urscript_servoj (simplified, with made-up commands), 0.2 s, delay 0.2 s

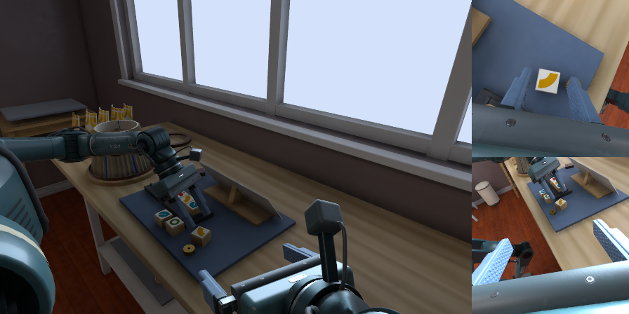R joints -13 58 43 119 -52 86 -46, 332 -307 223, 27 88 -40, 95 -31 -2, 110. L joints 68 32 -70 108 -104 68 -3, 455 -9 82, 16 -55 -82, -96 -28 0, 49. Torso joints 290. Base. Camera 128 -500 502, 62 67 -41, 74 -68 0
right: servoj([-0.2301, 1.0136, 0.7486, 2.0754, -0.9040, 1.5052, -0.8027])
right: rq_move(0)
left: servoj([1.1935, 0.5549, -1.2224, 1.8787, -1.8102, 1.1859, -0.0533])
left: rq_move(142)
set_torso([0.290])
set_base([0.000, 0.000, 0.0000])

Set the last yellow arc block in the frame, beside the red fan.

left: servoj([1.1881, 0.5550, -1.2250, 1.8773, -1.8151, 1.1817, -0.0559])
set_base([0.000, 0.000, -0.0002])
